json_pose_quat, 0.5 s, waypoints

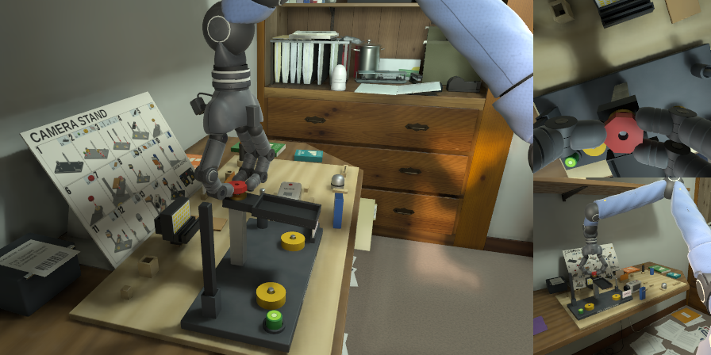R 615 -542 178, -1 2 -100, -94 -33 0, 23, tips 0 -25 158, 15 20 160, -15 21 160. Base. Camera 913 -4 461, -51 -77 -39, -83 56 0
{"arm": {"position": [0.615, -0.542, 0.178], "rotation": [0.006, -0.817, 0.577, 0.010], "gripper": 0.023, "thumb": [0.000, -0.025, 0.158], "index": [0.015, 0.020, 0.160], "middle": [-0.015, 0.021, 0.160]}, "base": [0.000, 0.000, 0.000]}

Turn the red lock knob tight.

{"arm": {"position": [0.614, -0.542, 0.178], "rotation": [0.011, -0.483, 0.876, 0.007], "gripper": 0.009, "thumb": [0.000, -0.014, 0.153], "index": [0.015, 0.010, 0.155], "middle": [-0.015, 0.011, 0.156]}}
